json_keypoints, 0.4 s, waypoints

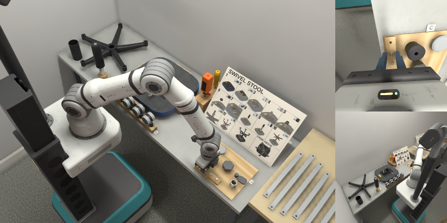R 338 -468 721, -1 0 -100, 100 1 -1, 25. Base. Camera -239 -814 1965, 43 44 -79, 72 -70 0
{"arm": {"points": [339.2, -468.7, 841.0, 315.8, -468.7, 721.2, 360.5, -468.1, 720.8]}, "base": [0.0, 0.0, 0.000]}

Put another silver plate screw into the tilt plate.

{"arm": {"points": [338.7, -469.9, 835.4, 328.5, -469.1, 715.4, 348.5, -468.8, 715.4]}, "base": [0.2, 0.0, 0.000]}
